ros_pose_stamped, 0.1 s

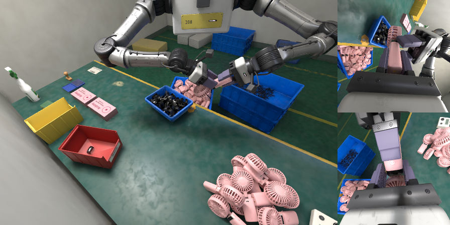R 431 37 1021, 7 84 -54, 100 -8 0, 42. L 435 78 1027, -8 -82 -57, -5 -57 82, 25. Base. Camera 1005 -71 1437, -68 -11 -73, -8 99 -8
right_pose: {position: {x: 0.4311, y: 0.0368, z: 1.0215}, orientation: {x: -0.646, y: -0.594, z: -0.353, w: 0.324}}
right_gripper: {position: 0.0417}
left_pose: {position: {x: 0.4347, y: 0.0785, z: 1.0272}, orientation: {x: 0.885, y: -0.040, z: -0.022, w: 0.463}}
left_gripper: {position: 0.0245}
base: {forward: 0.0000, left: 0.0000, turn_left: 0.000}

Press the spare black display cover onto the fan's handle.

right_pose: {position: {x: 0.4294, y: 0.0372, z: 1.0214}, orientation: {x: -0.647, y: -0.594, z: -0.352, w: 0.324}}
right_gripper: {position: 0.0319}
left_pose: {position: {x: 0.4336, y: 0.0796, z: 1.0270}, orientation: {x: 0.886, y: -0.039, z: -0.021, w: 0.461}}
left_gripper: {position: 0.0004}
base: {forward: -0.0283, left: 0.0183, turn_left: -0.044}
